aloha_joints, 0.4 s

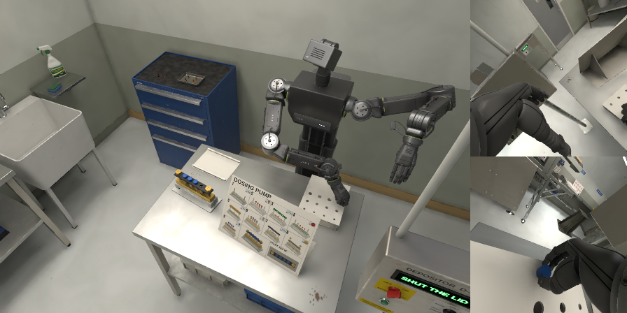R joints 64 -10 -93 84 45 -57 34, 359 261 968, -1 -1 -100, 38 92 -1, 17, tips 12 25 104, 20 55 105, 5 54 105, -8 34 53, -17 33 48. L joints 37 117 -17 118 108 -64 20, 392 413 1302, 0 0 -100, -100 0 0, 81, tips 13 10 103, 18 -89 104, 3 -90 105, -11 -90 102, -24 -88 86. Torso joints 838. Base. Camera 1322 306 2197, -58 -38 -72, -50 87 -5
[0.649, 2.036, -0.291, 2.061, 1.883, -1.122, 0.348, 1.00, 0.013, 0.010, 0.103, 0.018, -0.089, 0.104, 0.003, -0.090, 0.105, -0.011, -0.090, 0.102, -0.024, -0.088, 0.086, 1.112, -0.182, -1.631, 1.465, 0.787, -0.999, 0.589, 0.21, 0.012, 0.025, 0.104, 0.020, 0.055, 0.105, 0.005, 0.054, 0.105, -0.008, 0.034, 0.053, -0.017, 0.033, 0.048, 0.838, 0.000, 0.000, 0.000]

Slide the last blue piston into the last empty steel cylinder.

[0.648, 2.037, -0.289, 2.062, 1.883, -1.122, 0.349, 1.00, 0.013, 0.010, 0.103, 0.018, -0.089, 0.104, 0.003, -0.090, 0.105, -0.011, -0.090, 0.102, -0.024, -0.088, 0.086, 1.206, -0.145, -1.536, 1.586, 0.873, -1.116, 0.594, 0.03, 0.013, 0.037, 0.101, 0.019, 0.050, 0.103, 0.005, 0.048, 0.102, -0.008, 0.034, 0.051, -0.017, 0.033, 0.045, 0.838, 0.000, 0.000, 0.000]
